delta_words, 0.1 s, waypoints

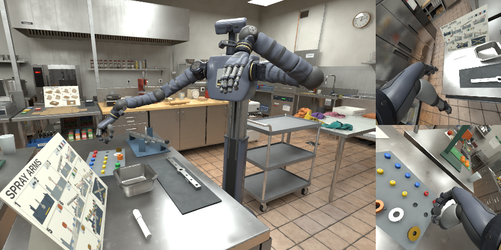R -479 397 1139, 0 100 0, -88 0 -48, 21, tips 15 26 124, 24 61 125, 6 63 125, -10 40 59, -21 39 54. L 159 65 774, 0 100 0, 59 0 81, 96, tips 15 12 123, 21 -106 124, 4 -106 125, -13 -107 122, -28 -104 102. Base. Camera 1392, 0 26 97, 100 -1 0

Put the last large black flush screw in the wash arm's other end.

R up 26 away 1 tipaway 0 close 15t501516496i498492498m500494498r500501499l500501498 L right 0 B500500500
